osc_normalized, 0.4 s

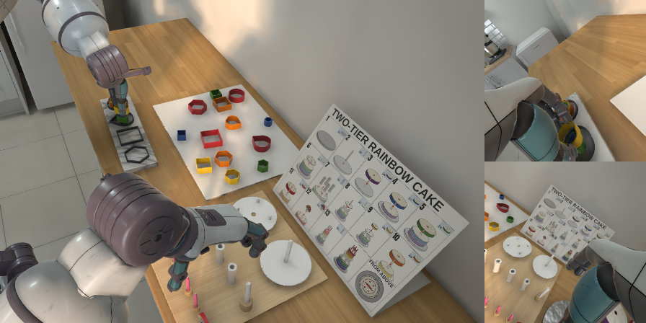R 518 -584 1127, 0 0 -100, 100 0 0, 119, tips 21 -14 152, 30 130 154, 6 130 155. L 601 154 938, 1 3 -100, -16 -99 -3, 33, tips 21 -31 153, 34 -87 155, 9 -81 153. Base. Camera 339 -887 1711, 42 58 -70, 84 -54 6

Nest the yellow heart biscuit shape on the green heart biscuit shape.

[0.000, 0.000, 0.000, 0.000, 0.000, 0.000, -1.00, 0.000, 0.000, 0.000, 0.000, 0.000, 0.000, 0.000, 0.000, 0.000, -0.026, -0.009, -0.046, 0.001, -0.003, 0.103, 0.70, 0.011, 0.000, -0.001, 0.000, 0.000, 0.000, 0.000, 0.000, 0.000, 0.000, 0.000, 0.000]
